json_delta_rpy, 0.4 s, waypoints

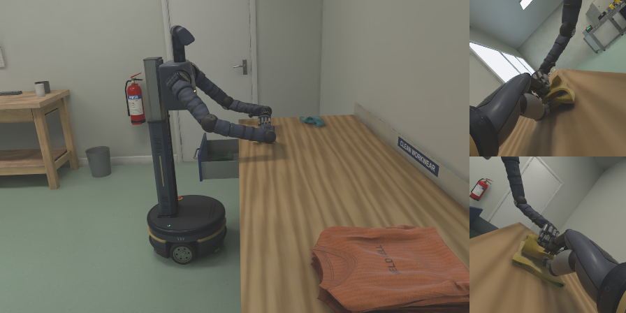R 534 -210 839, -2 71 -70, -2 70 71, 2, tips 16 44 121, 21 61 125, 4 60 125, -13 56 122, -28 57 109. L 526 -91 834, -2 -69 -73, 16 71 -68, 5, tips 15 -40 122, 21 -59 125, 4 -61 125, -12 -55 121, -27 -57 109. Base. Camera 479 -2319 1490, -5 94 -34, 100 4 -4

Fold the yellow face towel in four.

{"right": {"position": {"x": 0.0, "y": 0.0, "z": 0.1}, "grip": 0.00, "thumb": {"thumb_x": 0.6, "thumb_y": 5.3, "thumb_z": -2.0}, "index": {"index_x": -0.4, "index_y": -9.3, "index_z": -3.1}, "middle": {"middle_x": 0.2, "middle_y": -3.8, "middle_z": -1.8}, "ring": {"ring_x": 0.0, "ring_y": 0.3, "ring_z": -0.5}, "little": {"little_x": 0.0, "little_y": 0.6, "little_z": 0.0}}, "left": {"position": {"x": -2.0, "y": -4.7, "z": 8.0}, "grip": 0.27, "thumb": {"thumb_x": 0.3, "thumb_y": 15.9, "thumb_z": 2.0}, "index": {"index_x": 0.0, "index_y": -9.4, "index_z": 0.0}, "middle": {"middle_x": 0.0, "middle_y": -7.1, "middle_z": 0.0}, "ring": {"ring_x": 0.0, "ring_y": -12.5, "ring_z": -0.1}, "little": {"little_x": -0.7, "little_y": -12.6, "little_z": 0.0}}}
